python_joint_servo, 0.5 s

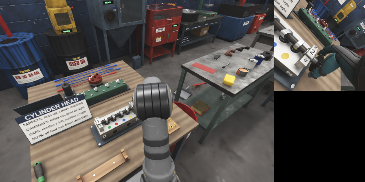R joints 14 23 -23 111 65 31 -86, 480 -201 99, 0 0 -100, 100 0 0, 60, tips 13 2 105, 20 76 106, 5 75 105. Torso joints 535. Base. Camera 10 112 696, 64 -41 -65, -54 -84 0
arm.servo_j([0.251, 0.398, -0.397, 1.929, 1.129, 0.549, -1.493])
arm.gripper.move(0.060)
arm.move_thumb(0.013, 0.002, 0.105)
arm.move_index(0.020, 0.076, 0.106)
arm.move_middle(0.005, 0.075, 0.105)
torso.move(0.535)
base.move(0.000, 0.000, 0.000)

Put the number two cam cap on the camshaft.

arm.gripper.move(0.037)
arm.move_thumb(0.013, 0.014, 0.105)
arm.move_index(0.020, 0.068, 0.106)
arm.move_middle(0.005, 0.067, 0.104)
